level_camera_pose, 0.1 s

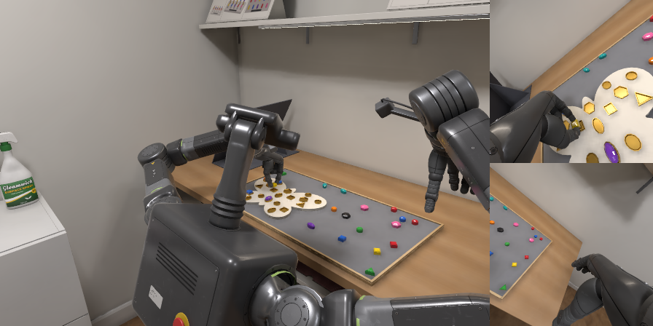R 352 316 598, 0 100 0, 77 0 63, 96, tips 15 -12 123, 21 106 124, 4 106 125, -13 107 122, -28 104 102. L 70 510 1125, 0 100 0, -75 0 -66, 4, tips 15 -33 124, 16 -59 125, 7 -44 65, -10 -42 57, -22 -41 52. Base. Camera 561, -2 36 93, 100 6 0
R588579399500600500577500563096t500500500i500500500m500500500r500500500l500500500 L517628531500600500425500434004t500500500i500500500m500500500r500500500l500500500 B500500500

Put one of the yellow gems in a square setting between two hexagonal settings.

L517629531499600500426500433000t500494498i501506498
